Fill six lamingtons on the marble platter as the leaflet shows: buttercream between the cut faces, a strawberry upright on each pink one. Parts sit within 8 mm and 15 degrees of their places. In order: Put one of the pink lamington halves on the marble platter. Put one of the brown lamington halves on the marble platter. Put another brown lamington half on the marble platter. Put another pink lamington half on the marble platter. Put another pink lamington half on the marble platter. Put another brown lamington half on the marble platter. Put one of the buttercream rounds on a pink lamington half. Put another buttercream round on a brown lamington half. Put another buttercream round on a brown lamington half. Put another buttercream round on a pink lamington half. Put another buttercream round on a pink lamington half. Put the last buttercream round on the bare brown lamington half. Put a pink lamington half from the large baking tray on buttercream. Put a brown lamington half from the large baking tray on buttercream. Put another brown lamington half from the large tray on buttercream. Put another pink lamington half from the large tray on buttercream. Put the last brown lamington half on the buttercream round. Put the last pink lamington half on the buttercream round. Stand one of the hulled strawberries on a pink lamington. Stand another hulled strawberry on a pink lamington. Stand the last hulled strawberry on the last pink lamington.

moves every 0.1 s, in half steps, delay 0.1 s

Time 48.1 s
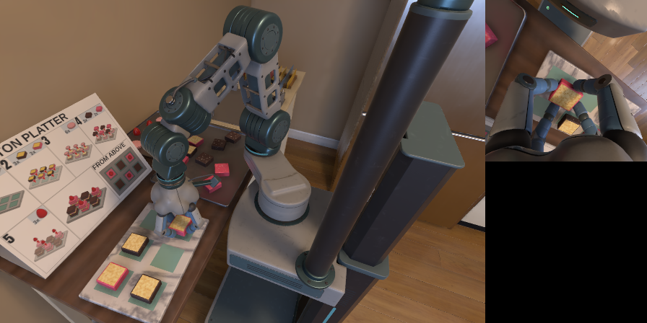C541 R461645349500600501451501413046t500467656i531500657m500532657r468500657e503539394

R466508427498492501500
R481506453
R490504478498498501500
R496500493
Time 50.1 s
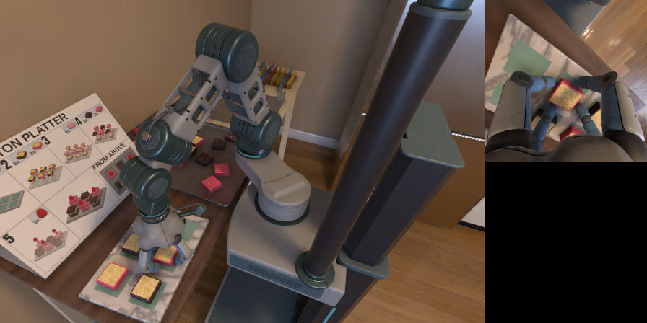C541 R455653335500600500457500410062t500459657i540500657m500540657r460500657e491545380

R499472510
R499464528500502500500
R501464555499504498500
R500472582499506498500
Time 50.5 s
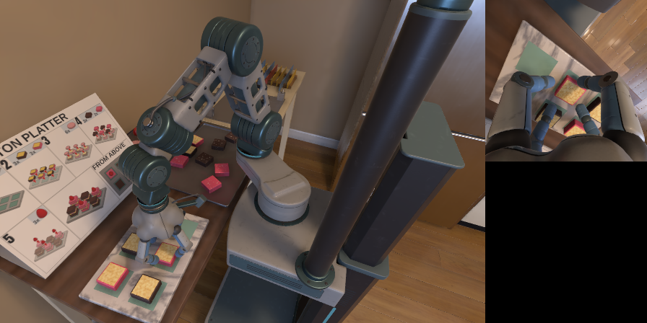C541 R455647339499600500456500410062t500459658i540500657m500540657r459500657e493543384

R501480600502506499500t500494500i507500500m500507500r493500500
R502486606502508499500
R501490605502508499500
R499492606500510500500t500498500r498500500
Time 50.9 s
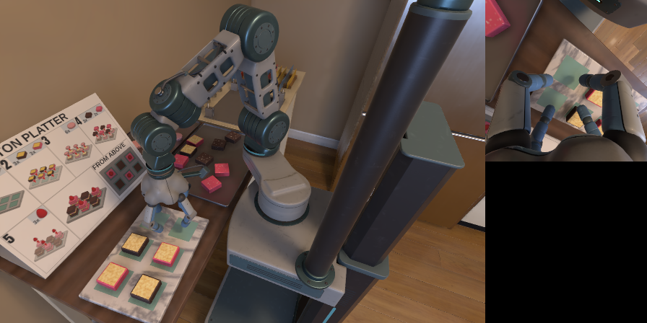C541 R455643359500600500451500413073t500454658i546500657m500546657r454500657e501539396

R499494606500510500500
R499494606502510499500
R501496605502510499500
R501498605502512499500
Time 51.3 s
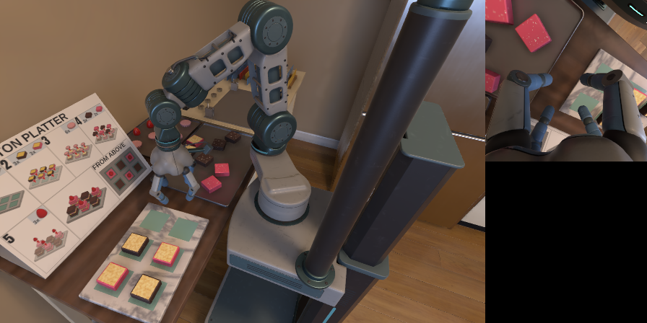C541 R455642382500600499446500416075t500453658i547500657m500547657r453500657e510538405

R501498605502512499500
R499500606502512499500
R499502606501512502500
R499502606501512502500
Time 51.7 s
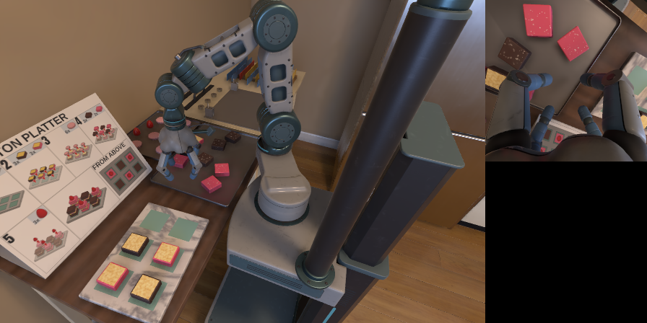C541 R455642404501600499439500421075t500453658i547500657m500547657r453500657e515537409

R501502605502512499500
R501506605502510499500e496514525
R498508604501510502500
R501508605501510502500
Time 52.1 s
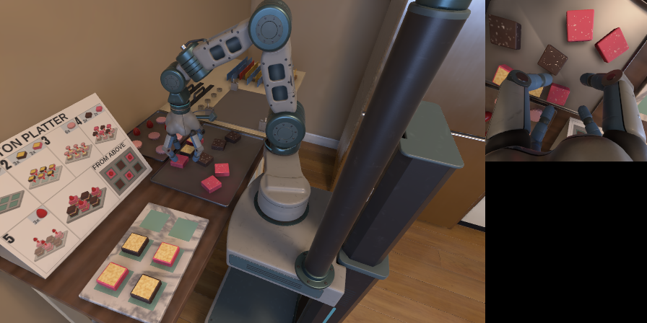C541 R455642426501600499433500426075t500453658i547500657m500547657r453500657e515539414

R498512604503510501500
R498516604502508499500
R502516598500506500500
R499518585501506502500
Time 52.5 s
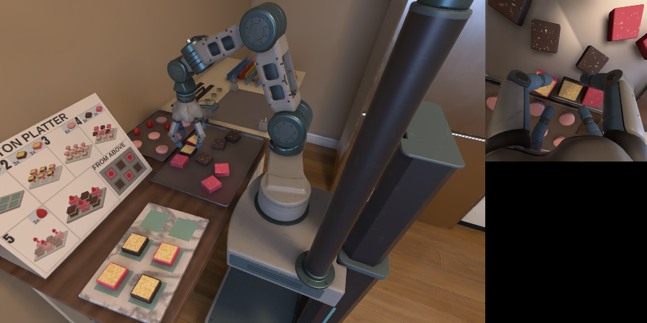C541 R455645448501600499428500430075t500453658i547500657m500547657r453500657e511542422

R500516562
R500510537503502501500
R501504518
hold
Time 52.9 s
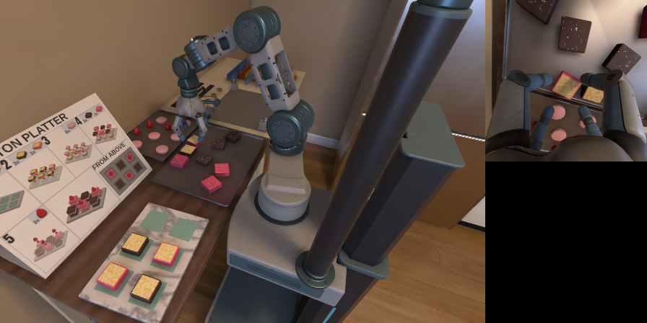C541 R455648460500600499427500432075t500453658i547500657m500547657r453500657e508545428

hold
hold
R499512498500504500500
R498524497500506500500
R497530499
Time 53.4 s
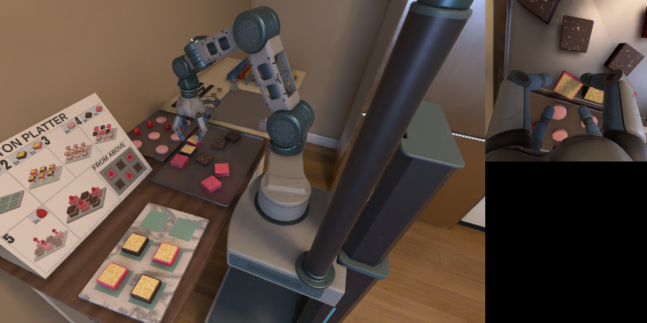C541 R455649460500600500426500433075t500453658i547500657m500547657r453500657e507545428

R499530498t500505500i495500500m500495500r505500500
R500520500501502502500
R500510500t500506500r505500500
Rt500506500i495500500m500495500r505500500
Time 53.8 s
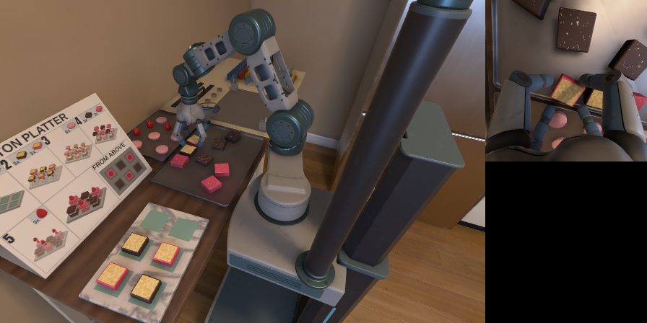C541 R455654460500600500424500434068t500457658i544500657m500544657r456500657e505547430

Rt500506500i495500500m500495500r505500500
Rt500506500r505500500
Rt500506500i495500500m500496500r505500500
Rt500501500i501500500m500496500r505500500
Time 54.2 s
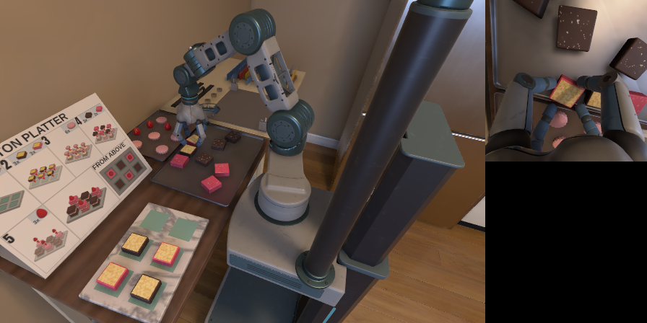C541 R454655460499600500424500435057t500463658i540500657m500539657r460500657e505547430

Ri501500500m500496500r505500500
Rm500496500r505500500
Rt500499500m500496500r505500500
Rm500495500r501500500
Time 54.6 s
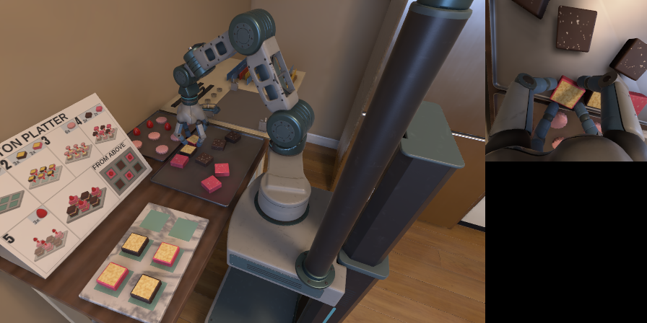C541 R455655460500600500424500435051t500464658i540500658m500534657r466500658e505547430

Rt500503499i498500499m500499499r502500499
Rt500506498i493500498m500495498r507500498
R502494499t500508497i490500497m500492497r510500496
R502484499t500507498
R501466493i492500498r511500496
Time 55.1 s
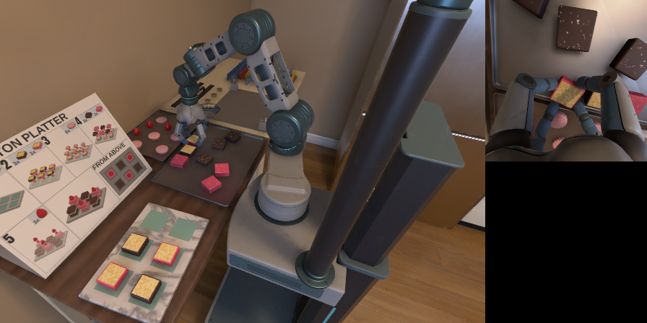C541 R455655460500600500424500435048t500466657i538500657m500533657r467500658e505547430

R497448486500498500500r505500499
R492448461499496498500
R488462424499494498500m500492497
R484478397502490499500t500504499r506500498
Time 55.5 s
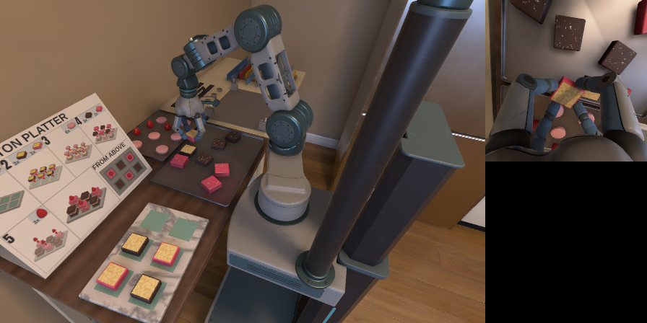C541 R454645456500600500425500434045t500468657i537500656m500532657r470500657e509544426

R482488389500488500500
R484492390499488498500
R484496390499486498500
R483498388499484498500
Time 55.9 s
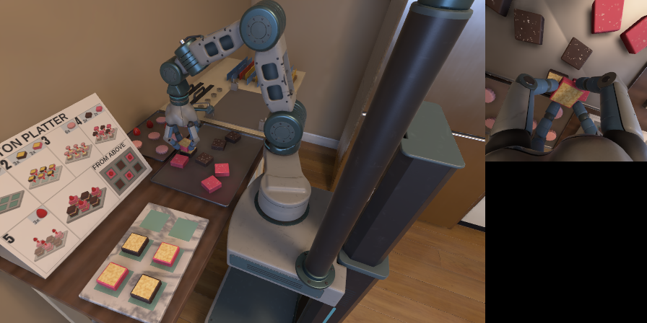C541 R451642434500600501430501428044t500468657i536500656m500531656r470500656e510540417

R483498388497484499500
R483500391497484499500e486502476
R483502391498482501500e483506473
R484502390500482500500
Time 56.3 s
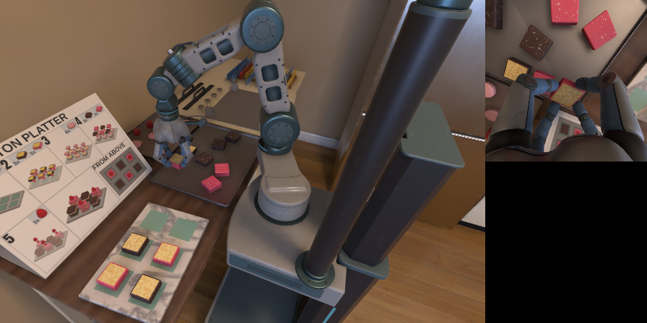C541 R447642410500600500439501421044t500468657i536500656m500531656r470500656e509539411

R483504388500484500500
R482506389497486499500
R483506391497486499500
R484508392500488500500i494501499m500494499r506501498
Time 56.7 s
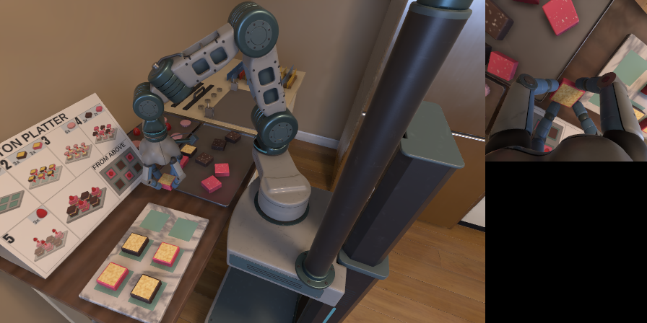C541 R444643387500600501449501414043t500468657i536500656m500530656r471500656e502540404

R484512397500490500500i494501499r506501498
R488510417498492501500i494501499r506501498
R493508447i494501498m500494498r505501498
R497504474498498501500i494501498r505501498
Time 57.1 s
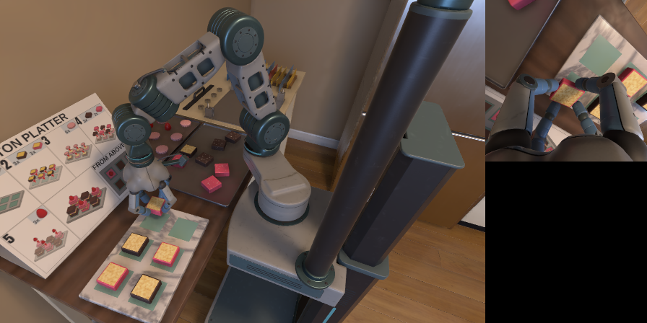C541 R441645366501600501456501410043t500468657i535500657m500530657r471500656e494541396

Ri494501498r505501498
Ri495501498r505501498
hold
hold
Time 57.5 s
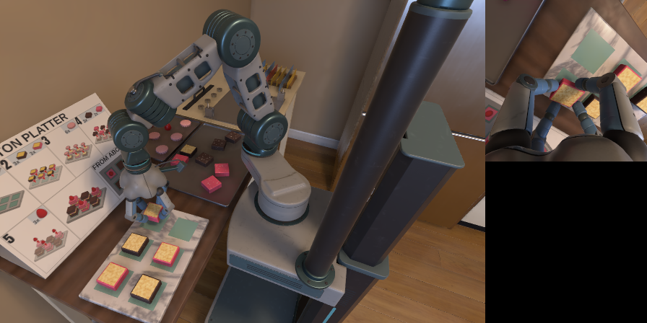C541 R440645363500600500456500410043t500468657i535500657m500530657r471500656e492542394

R496504500500504500500i495501499r505501498
R492508502500506500500i495501499r505501498
R492514502500506500500i495501499r505501498
R496518500500504500500i494501498r505501498
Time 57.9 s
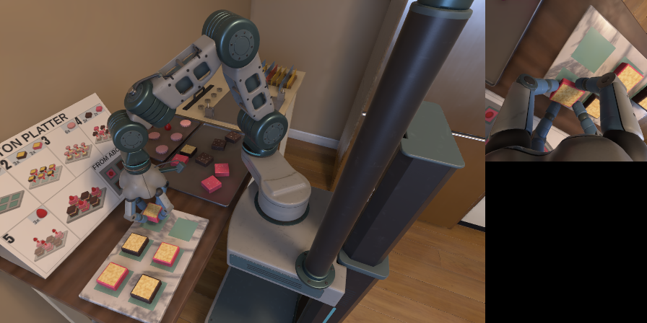C541 R440646363500600500454500411043t500468657i535500657m500530657r471500656e491542394

R500524500i494501498r505501498
R500528500t500502499i496501499m500496498r504501499
R501522502t500501500i499500500m500499500r501500500
R500510500t500499500i501500500m500501500r499500500
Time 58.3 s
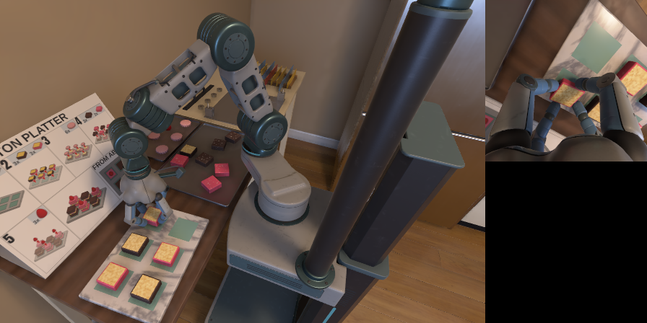C541 R439651363501600500453500412043t500468657i535500657m500530657r471500656e489543392

R500502500t500497500i503500500m500503500r497500500
Rt500495500i505500500m500505500r495500500
Rt500489500i511500500m500512500r488500500
Ri507500501r489500501
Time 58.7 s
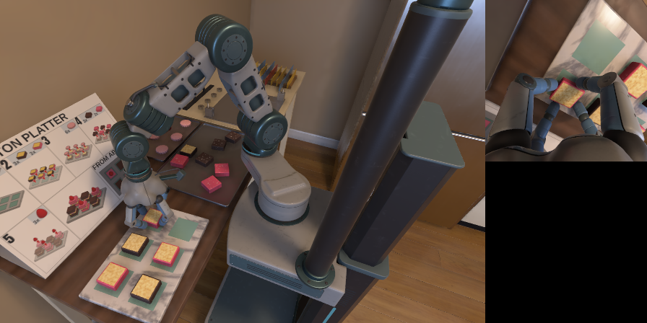C541 R439652363500600500453500412049t500465657i538500657m500533657r468500656e488544392

Ri503500501m500508501r491500501
hold
R500494500i499500500
R500484500t500500501
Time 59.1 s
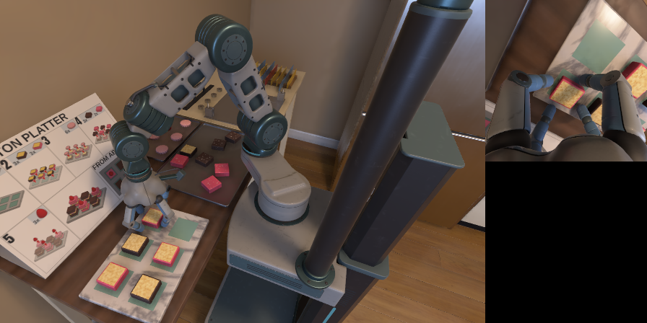C541 R439652363500600500453500412068t500456657i545500658m500543657r457500657e488544392

R501472511
R504462528
R510466554
R513476582
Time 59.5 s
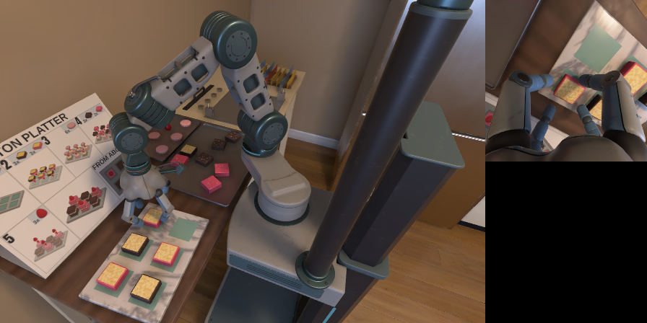C541 R439647365500600500453500412069t500456658i544500658m500544658r457500657e492542395

R517488600t500506500i495500500m500494500r505500500
R518494607
R517498605500498500500t500506500i495500500m500494500
R517500605t500502500i498500500m500498500r501500500
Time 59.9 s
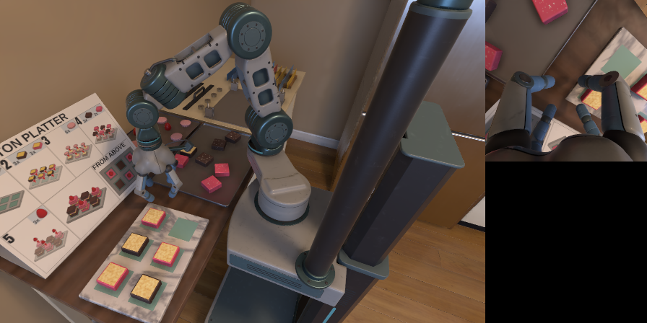C541 R443644385500600500453500412061t500460658i541500658m500540658r460500657e500539403

R517502605t500505498i493500498m500493498r506500498e532502533
R519504604t500501500i498500500m500499500r502500500e527506528
R519506604500498500500
R516508603i501500501
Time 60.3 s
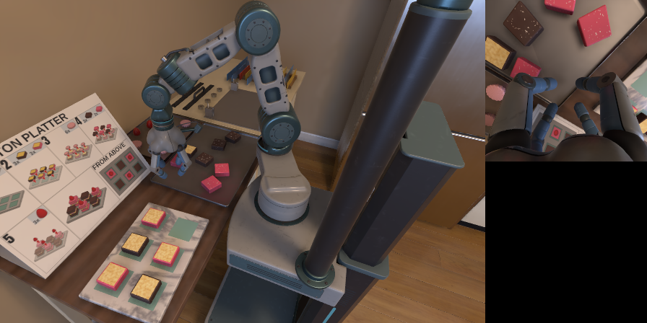C541 R446644407500600499454499411051t500465657i536500657m500535657r464500656e507540410

R517510605m500501500
R517510605503500501500
R515512597
R513514584
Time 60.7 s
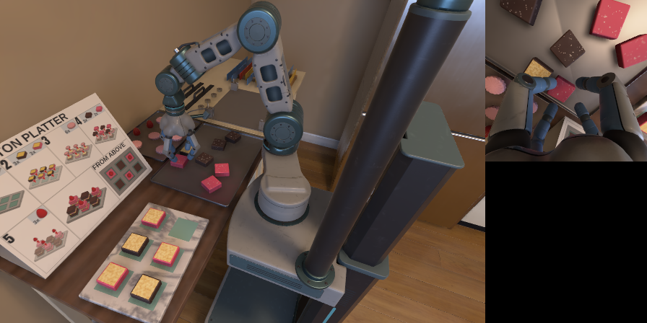C541 R450646429500600499455499411054t500463658i537500658m500537657r463500657e508541416

R511510565
R506506540
R503504517
hold
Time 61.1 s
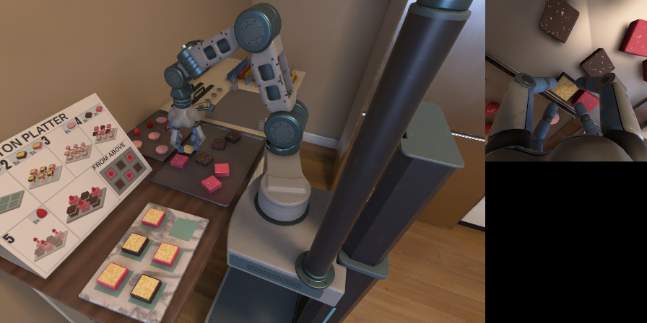C541 R452648443500600499455499411054t500463658i537500658m500537657r463500657e508542421

R500500500
hold
R500500500500498500500
hold
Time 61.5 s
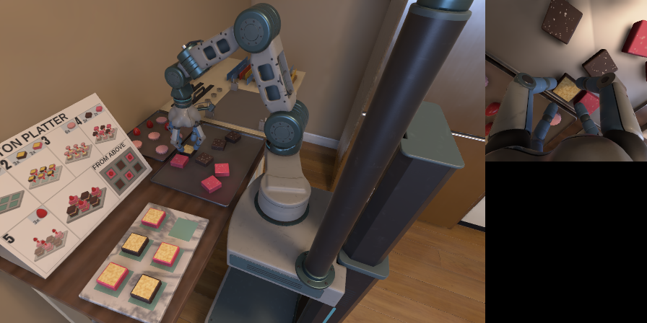C541 R452648444500600500455500411054t500463658i537500658m500537657r463500657e507543421

R500500500500500500500
R500498500500502500500t500507500i494500500m500494500r505500500
R496498500500506500500t500513500i488500500m500488500r511500500
R489498501500512500500t500513500i488500500r511500500
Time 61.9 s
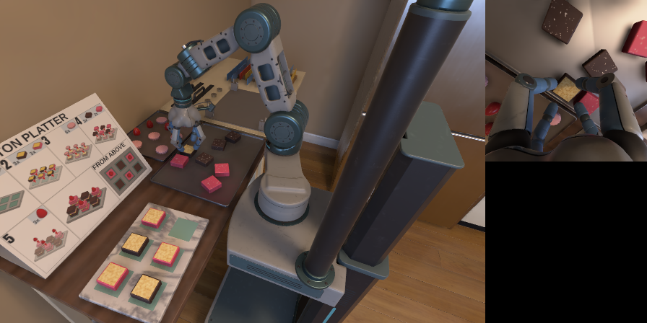C541 R452648444500600500455500411048t500467658i534500658m500534657r465500657e508543421

R481498504500520500500t500513500i487500500m500488500r511500500
R478496505500528500500t500506500i488500500m500488500r512500500
R478496505500534500500t500506499i494500500m500495500r511500500
R480496504500538500500t500504500i494500500m500495500r505500500
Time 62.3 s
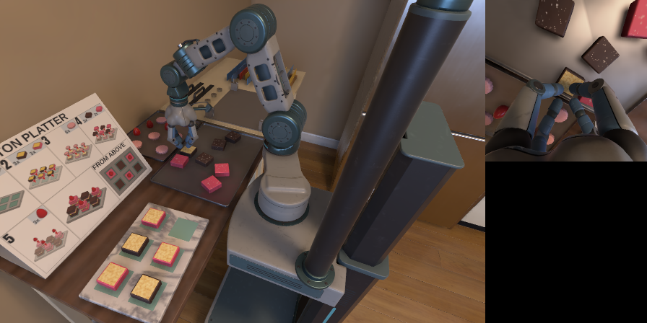C541 R448648444500600500441500420020t500481658i519500658m500520658r479500657e505543422

R481496504500538500500t500502499i498500499m500498499
R481498504500536500500t500504498i493500497m500493497r504500497e489506504
R480500504500536500500t500501500i499500500m500499500r501500500e490510506
R480502504500536500500t500503499i495500498m500496498r504500498
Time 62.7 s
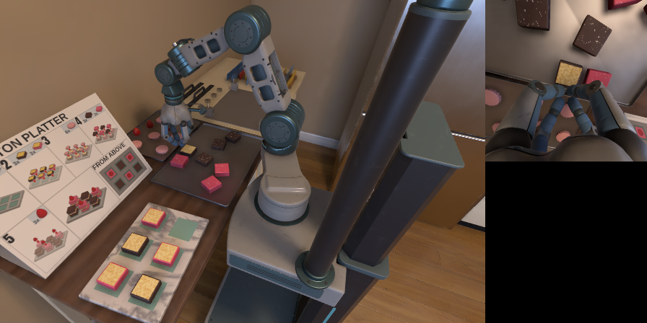C541 R444647445500600500421500439011t500485656i514500656m500515656r484500656e502544423

R480506504500534500500t500505498i493500497m500494497r507500497
R480512504500528500500m500493497r508500497
R484512504500518500500t500497501i504500502m500502502r498500502
R491508500500510500500
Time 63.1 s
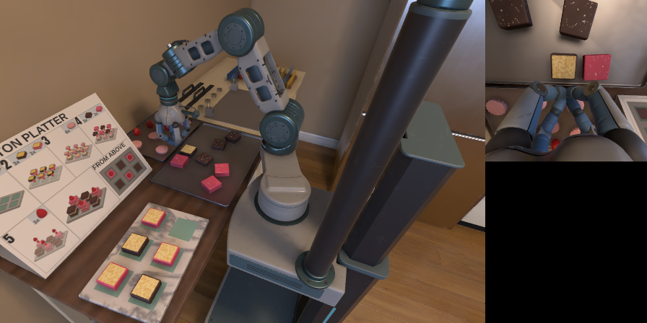C541 R440649446500600500409500458005t500488656i511500655m500512655r488500655e498546424

R496504500i504500502
Rt500499501
hold
hold
hold
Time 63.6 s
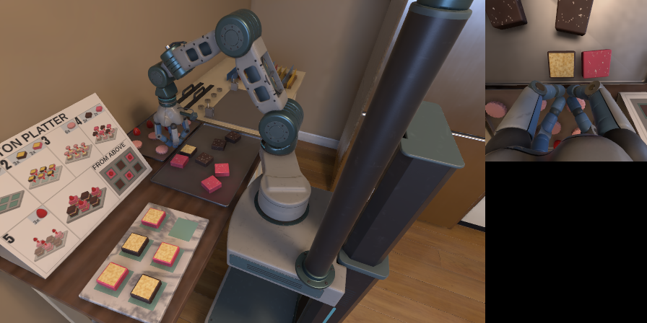C541 R439650446500600500408500461012t500484658i515500657m500515657r485500657e496547424

R502508499
R502516499500498500500
R500522500
R500522500
R500516500
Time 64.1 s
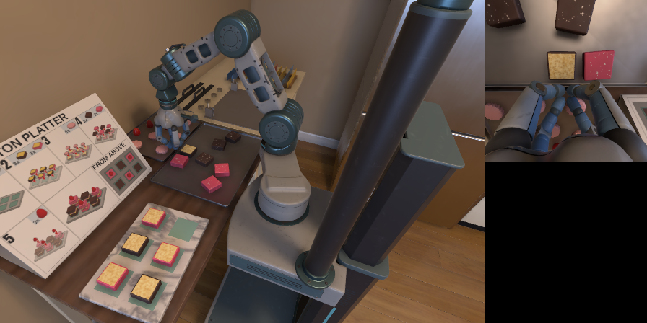C541 R439652446500600500408500460012t500484658i515500657m500515657r485500657e495547425

hold
R503502498
R506502499
R513502502
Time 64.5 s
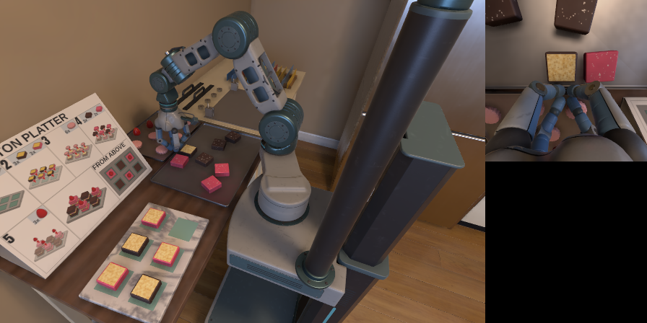C541 R439654446500600500408500460011t500485657i515500657m500515657r485500657e494548425

R519502505
R522502506
R520502507
R520502507
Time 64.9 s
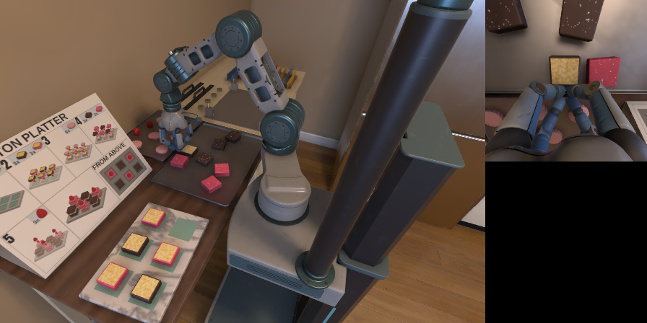C541 R442655447500600500408500460011t500485657i515500657m500515657r485500657e497547425

R517500506
R515500503
R507498501
R497494499
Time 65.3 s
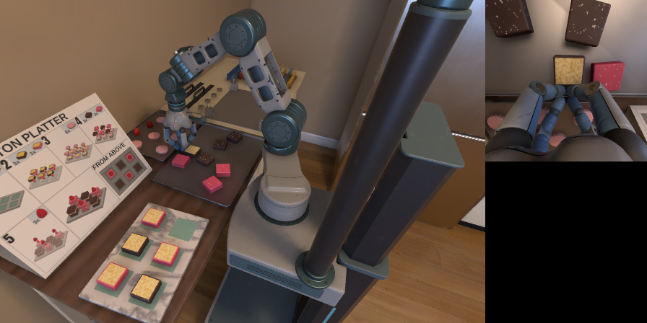C541 R446655448500600500408500460013t500485657i515500657m500517658r484500658e499547425

R495486498
R495474498
R497466499
R500476500
